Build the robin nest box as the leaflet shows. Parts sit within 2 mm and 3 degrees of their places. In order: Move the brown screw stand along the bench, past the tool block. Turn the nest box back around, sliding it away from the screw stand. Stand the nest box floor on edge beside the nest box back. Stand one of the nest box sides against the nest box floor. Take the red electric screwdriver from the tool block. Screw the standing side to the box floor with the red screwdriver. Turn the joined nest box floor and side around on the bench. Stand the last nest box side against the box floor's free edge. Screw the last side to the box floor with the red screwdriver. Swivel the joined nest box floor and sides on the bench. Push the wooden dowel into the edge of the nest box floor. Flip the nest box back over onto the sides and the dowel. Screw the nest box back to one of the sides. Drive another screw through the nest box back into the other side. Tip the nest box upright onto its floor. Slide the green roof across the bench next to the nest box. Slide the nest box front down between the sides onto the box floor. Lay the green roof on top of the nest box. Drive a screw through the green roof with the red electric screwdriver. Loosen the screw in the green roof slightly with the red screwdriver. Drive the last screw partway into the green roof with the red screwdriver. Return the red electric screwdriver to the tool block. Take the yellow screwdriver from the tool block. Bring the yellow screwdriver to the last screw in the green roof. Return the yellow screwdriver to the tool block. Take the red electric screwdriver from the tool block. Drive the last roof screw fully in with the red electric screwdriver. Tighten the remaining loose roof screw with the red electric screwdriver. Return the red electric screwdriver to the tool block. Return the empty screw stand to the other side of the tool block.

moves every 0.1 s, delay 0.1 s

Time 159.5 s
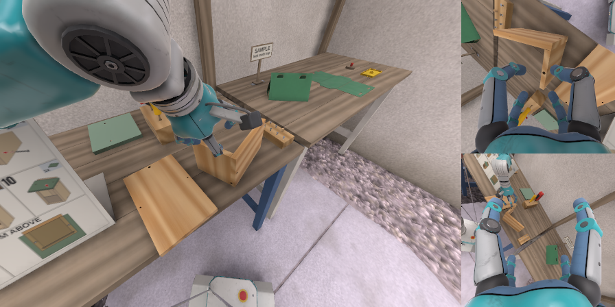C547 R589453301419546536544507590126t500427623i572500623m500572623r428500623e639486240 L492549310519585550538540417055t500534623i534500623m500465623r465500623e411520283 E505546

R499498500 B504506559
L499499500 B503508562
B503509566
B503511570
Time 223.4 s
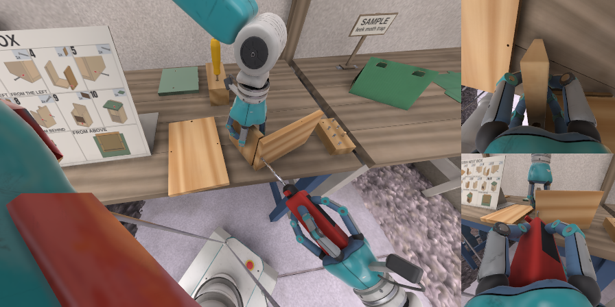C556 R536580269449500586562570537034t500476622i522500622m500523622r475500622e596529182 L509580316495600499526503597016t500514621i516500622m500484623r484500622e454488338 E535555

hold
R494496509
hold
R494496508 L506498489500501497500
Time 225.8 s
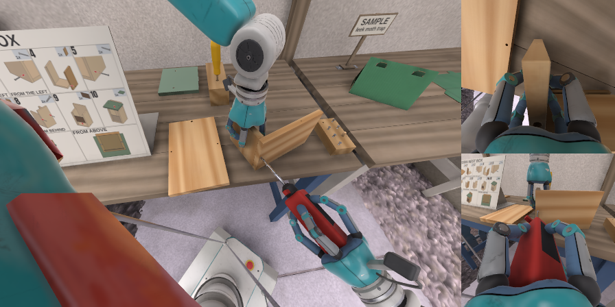C556 R536580270449500586562569537034t500475622i522500622m500523622r475500622e596529183 L510580316497600501526500597017t500514621i516500622m500484623r484500622e454488338 E535555

hold
R492496510
hold
hold
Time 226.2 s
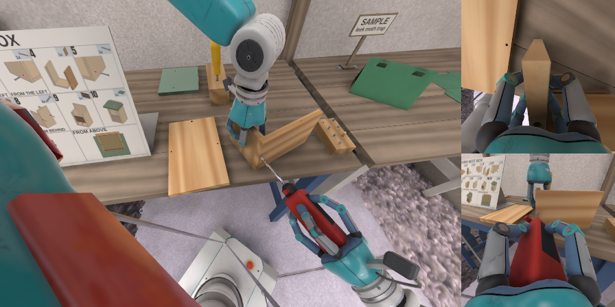C556 R536580270449500586562569537034t500475622i523500622m500523622r475500622e596529183 L510580316497600501526500597017t500514621i516500622m500484623r484500622e453488338 E535555

hold
hold
hold
hold
R492496511
hold
R493496510
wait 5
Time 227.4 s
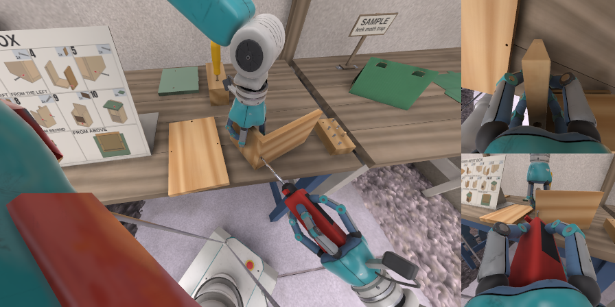C556 R536580270449500586562569537034t500475622i523500622m500523622r475500622e596529183 L510580316498600501526500597017t500514621i516500622m500484623r484500622e453488338 E535555

hold
hold
R492496510
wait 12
R493495509 L506498489
R494495507 L505498490
R495496506 L505498492
R496496504 L504498493
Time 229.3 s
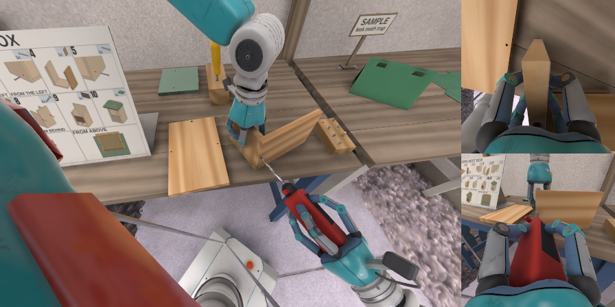C556 R536580270449500586562569537034t500476622i522500622m500523622r475500622e596529183 L509580316498600501526500597017t500514621i516500622m500484623r484500622e453488338 E535555

R498496502 L503498495
R499497501 L502498496
R500497500 L501498498
R501497497 L500498500
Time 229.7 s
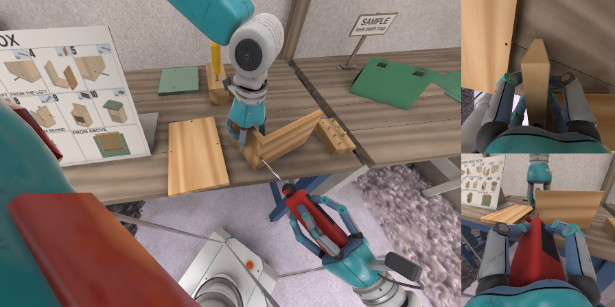C556 R536579270449500586562570536034t500476622i522500622m500523622r474500622e597529182 L510580316498600500527501596016t500514621i516500622m500484623r484500622e453488338 E535555

R503498493
R506498488
R509498483
R512499479
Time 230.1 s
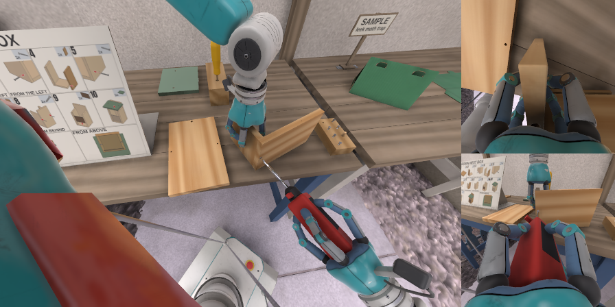C556 R538579267449500586561571536034t500476622i522500622m500523622r474500622e598528181 L510580316499600500527500596016t500514621i516500622m500484623r484500622e453488338 E535555

R513499477
R512498478
R510498482
R507498486
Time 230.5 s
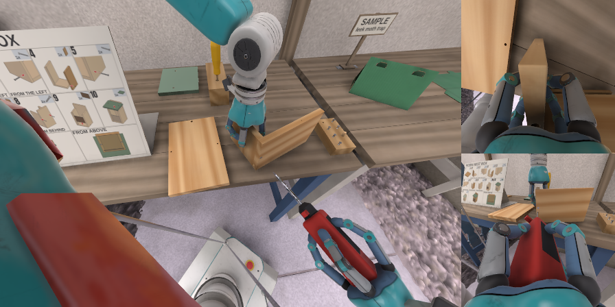C556 R543579257449500586561571536034t500476622i522500622m500523622r474500622e602524174 L510580316499600500527500596016t500514621i516500622m500484623r484500622e452488338 E535555

R504498492
hold
hold
hold
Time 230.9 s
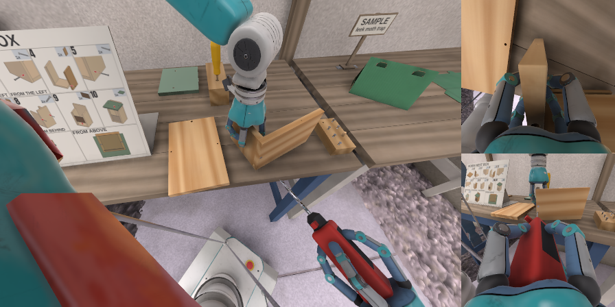C556 R545579254449500586561571536034t500476622i522500622m500523622r474500622e603523172 L510580316499600500527500596016t500514621i516500622m500484623r484500622e452488338 E535555

hold
L500494499500499499500
L500489499500498499500
L502485501500495499500
L504485502500492500500
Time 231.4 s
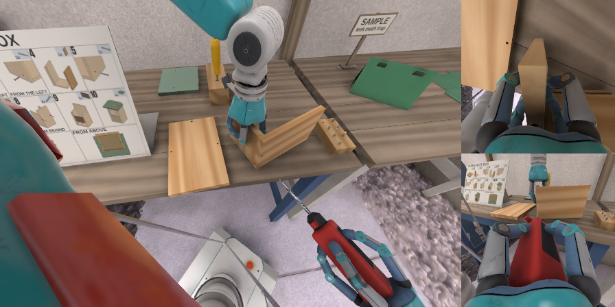C556 R545579254449500586561571536034t500476622i522500622m500523622r474500622e603523172 L510576316500600500523500597016t500514621i516500622m500484623r484500622e452486339 E535555

L507486504500488500500
L509488504500484499500
L509490505500481499500
L509493505500481499500
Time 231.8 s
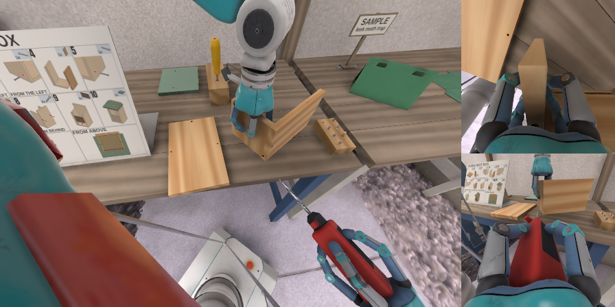C556 R545579254449500586561571536034t500476622i522500622m500523622r474500622e603523172 L514572318499600500501500600016t500514621i516500622m500484623r484500622e453485339 E535555

L509493505500481499500
L509493504500481499500
L509492504500480499500
L509492504500480499500
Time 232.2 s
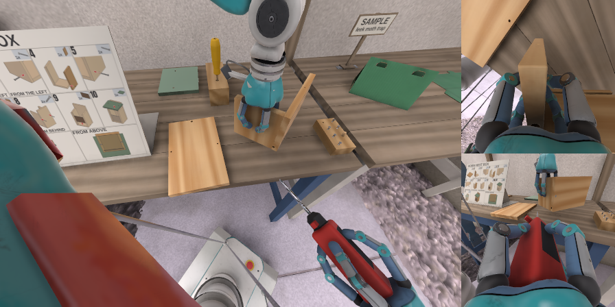C556 R545579254449500586561571536034t500476622i522500622m500523622r474500622e603523172 L518570320500600499472501596016t500514621i516500622m500484623r484500622e454486338 E535555

L508491505500481499500
L508492504500481500500
L509491504500481500500
L509491504501481499500e508498499
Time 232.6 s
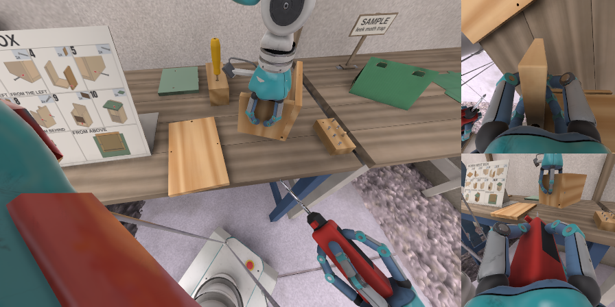C556 R545579254449500586561571536034t500476622i522500622m500523622r474500622e603523172 L522567322499600499446501584016t500514621i516500622m500484623r484500622e456486338 E535555

L508491505501481499500e506496500
L508491504500481499500
L508491504500481499500
L508491504500481499500
